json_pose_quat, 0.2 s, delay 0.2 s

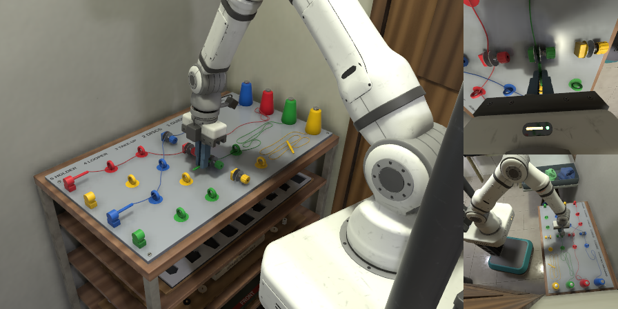R 556 92 34, -2 8 -100, -96 -26 0, 6. Base. Camera -237 520 649, 70 -46 -55, -53 -85 2
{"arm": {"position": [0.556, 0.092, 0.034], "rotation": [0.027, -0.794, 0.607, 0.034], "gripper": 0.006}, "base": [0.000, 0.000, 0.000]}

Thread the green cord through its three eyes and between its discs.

{"arm": {"position": [0.517, 0.088, 0.026], "rotation": [0.028, -0.794, 0.607, 0.034], "gripper": 0.000}}
